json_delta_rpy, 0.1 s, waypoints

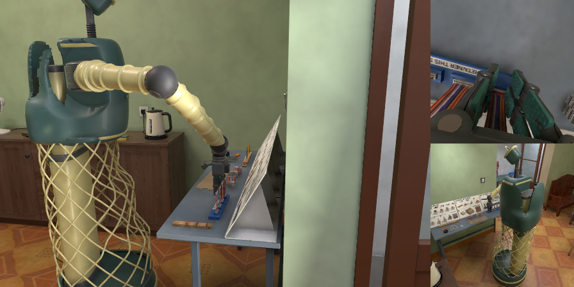R 670 -207 49, 0 1 -100, 17 99 1, 22. Base. Camera 745 -1822 675, -5 97 -24, 100 5 -2

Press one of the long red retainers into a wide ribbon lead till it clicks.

{"arm": {"position": {"x": -6.3, "y": -0.3, "z": 5.6}, "rotation": {"roll": 0.3, "pitch": 0.1, "yaw": -0.3}}}
